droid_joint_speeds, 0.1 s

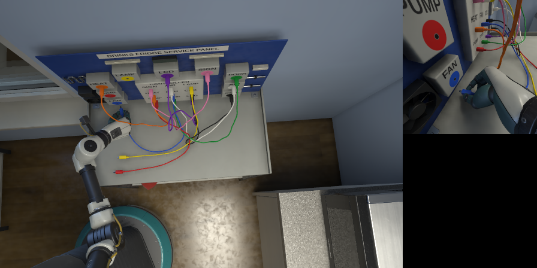R joints 16 5 69 -48 -63 133, 547 -398 36, 66 -17 -73, -24 -97 1, 1, tips 16 35 124, 16 59 125, 6 45 63, -10 43 56, -22 41 51. Torso joints 440. Base. Camera 142 -557 1270, 16 -7 -98, -41 -91 0

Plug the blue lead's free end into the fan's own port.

[0.06, -0.16, -0.02, -0.39, -0.38, 0.19, 1.00, 0.000, 0.000, 0.000, 0.000, 0.000, 0.000, 0.000, 0.000, 0.000, 0.000, 0.000, 0.000, 0.000, 0.000, 0.000, 0.000, 0.000, 0.000, 0.00]
